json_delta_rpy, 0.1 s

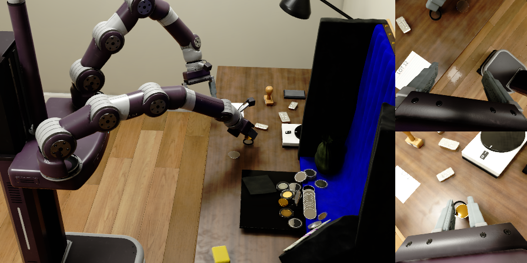R 645 205 50, 44 49 -75, 75 -67 0, 29. L 458 314 113, 22 -37 -90, -87 -49 -1, 94. Camera 616 -1514 1285, -8 81 -58, 100 9 -1

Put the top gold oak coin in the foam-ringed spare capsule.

{"right": {"position": {"x": -1.8, "y": 3.3, "z": -6.4}, "grip": 0.29}}
